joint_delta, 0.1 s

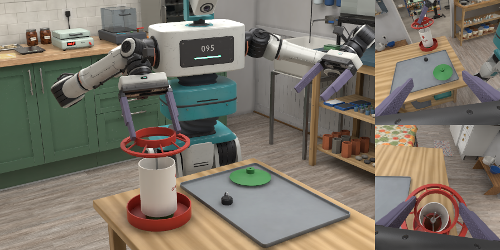R joints 62 59 -39 112 -124 87 38, 581 -325 250, 68 0 -73, 1 -100 1, 111. L joints 54 59 -28 94 -62 90 -54, 466 222 266, 7 -80 -60, -100 -6 -4, 128. Torso joints 373. Base. Camera 1853 -680 708, -89 31 -32, 34 94 -3

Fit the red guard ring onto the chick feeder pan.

R457513493513478461512495 B500500500
